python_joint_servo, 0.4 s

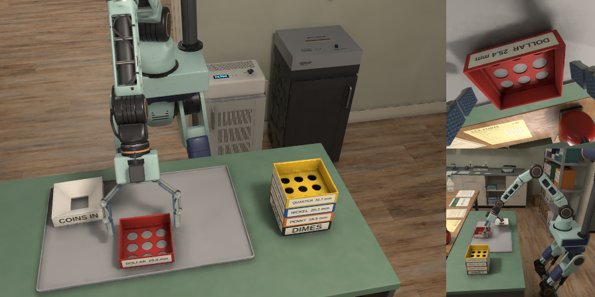R joints 18 37 8 102 -4 12 -5, 655 -106 45, 49 -3 -87, 7 100 0, 138. Torso joints 349. Base. Camera 1360 -93 864, -75 18 -64, 23 97 1
arm.servo_j([0.310, 0.648, 0.146, 1.785, -0.066, 0.207, -0.082])
arm.gripper.move(0.138)
torso.move(0.349)
base.move(0.000, 0.000, 0.000)

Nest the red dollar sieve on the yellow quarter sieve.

arm.servo_j([0.301, 0.698, 0.138, 1.754, -0.067, 0.187, -0.079])
